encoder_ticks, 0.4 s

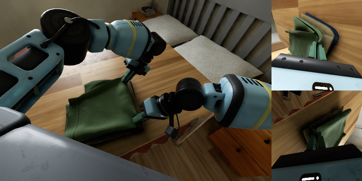R joints 112 23 -99 111 100 -45 48, 371 72 63, -23 61 -76, -44 63 64, 9. L joints 125 6 -122 56 109 -108 -101, 545 191 65, -41 51 -76, 42 -63 -65, 6. Torso joints 381. Base. Head 18 52. Camera 195 23 476, 59 19 -79, 31 -95 0
3326,2315,926,3314,3182,1536,2599,9,3465,2121,656,2689,3285,818,897,6,381,0,0,2048,2253,2639

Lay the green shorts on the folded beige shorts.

3312,2328,928,3307,3190,1536,2571,6,3449,2099,653,2648,3280,812,883,5,381,0,0,2048,2251,2639
